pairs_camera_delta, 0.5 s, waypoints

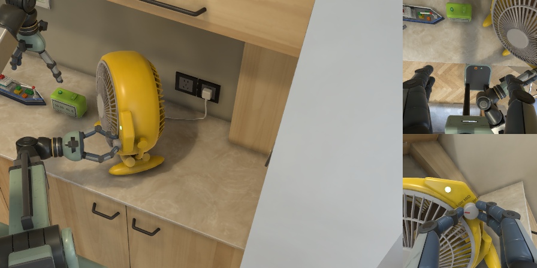R -267 28 1479, 97 -7 25, 10 99 -13, 21, tips 0 -19 146, 12 18 147, -12 20 147. L -489 -188 1456, -7 67 74, 93 32 -20, 126, tips 0 75 145, 12 -74 147, -12 -74 147. Camera 1353, 7 -67 -74

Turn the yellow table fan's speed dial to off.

R: position x=+0 y=+1 z=+0 rotation rx=-20.1 ry=+3.2 rz=-8.3 grip=-15 thumb thumb_x=+0 thumb_y=+9 thumb_z=-3 index index_x=+0 index_y=-7 index_z=-2 middle middle_x=+0 middle_y=-8 middle_z=-3 | L: position x=+0 y=+0 z=+0
